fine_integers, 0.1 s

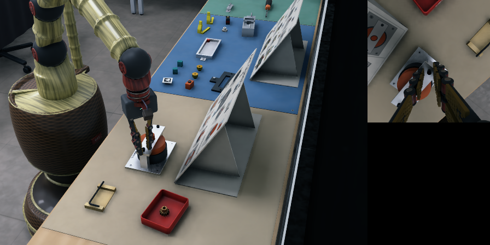R 642 -247 98, 0 1 -100, -58 -82 0, 20. Base. Camera 1268 -1045 933, -41 68 -60, 86 51 -2
64202,-24668,9804,-29882,9530,39,1988,0,0,0

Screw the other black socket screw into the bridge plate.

64115,-24658,9599,-29888,9533,-40,790,6,0,1
